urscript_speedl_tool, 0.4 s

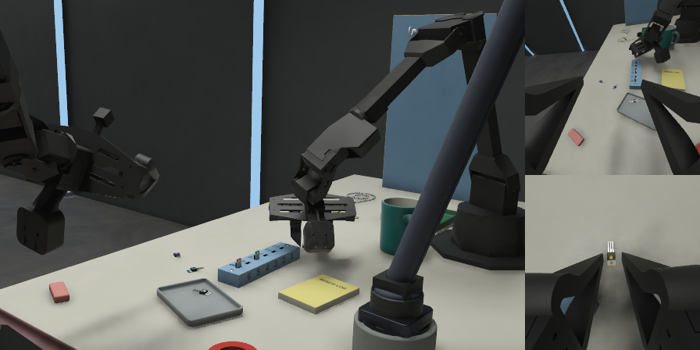R 91 351 1024, -2 85 52, 100 0 5, 21. L -167 158 731, 36 34 87, 86 23 -45, 66. Camera 367, 0 21 98, 100 -2 0

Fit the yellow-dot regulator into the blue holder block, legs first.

speedl(in_tool([-0.002, 0.000, 0.006, -0.01, 0.01, -0.01]), a=5) # right
rq_move(193) # right
speedl(in_tool([0.000, 0.000, 0.000, 0.00, 0.00, 0.00]), a=5) # left
rq_move(0) # left
